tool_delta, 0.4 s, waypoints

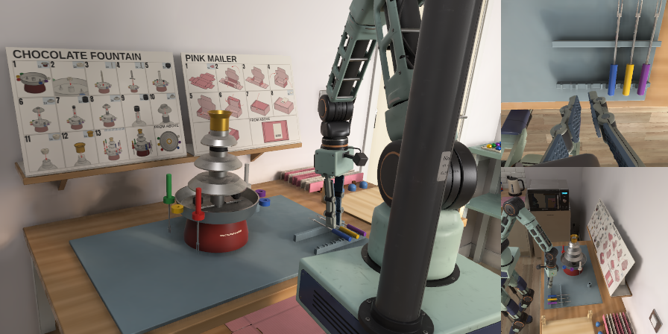R 234 421 966, 8 99 -7, 64 1 77, 17. Base. Camera 1358, 1 29 96, 100 -5 0

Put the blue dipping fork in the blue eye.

R503559510499525530500
